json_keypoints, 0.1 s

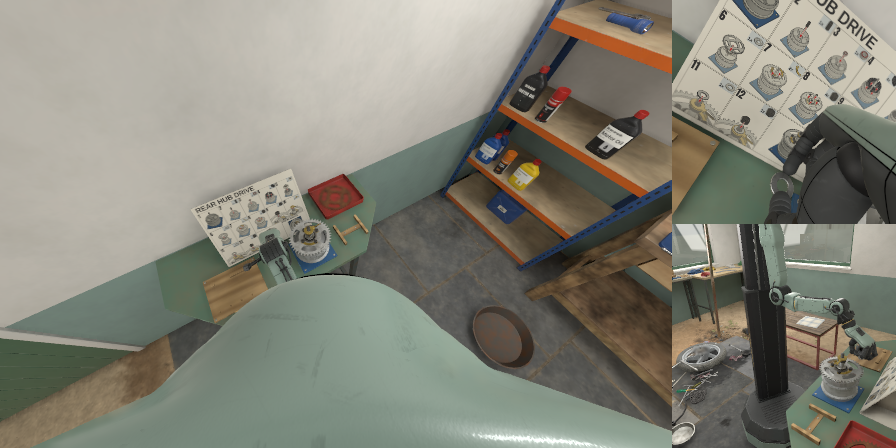R 529 234 105, 1 1 -100, 94 35 1, 12, tips 23 34 129, 23 76 131, 8 54 78, -13 50 70. Base. Head -3 58. Camera 98 -4 992, 53 -3 -85, -5 -100 0
{"arm": {"points": [528.1, 233.8, 224.7, 514.1, 228.9, 104.6, 543.8, 240.0, 104.8], "thumb": [22.5, 34.0, 129.3], "index": [23.4, 76.1, 131.1], "middle": [8.0, 53.6, 78.0], "ring": [-13.4, 50.3, 69.8]}, "base": [0.0, 0.0, 0.000], "head": [-0.055, 1.013]}

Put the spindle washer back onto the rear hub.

{"arm": {"points": [540.1, 203.0, 267.9, 531.4, 199.3, 147.8, 550.1, 206.3, 147.9], "thumb": [23.0, 37.5, 127.7], "index": [24.5, 72.0, 129.6], "middle": [8.0, 53.5, 78.1], "ring": [-13.4, 50.1, 69.9]}}
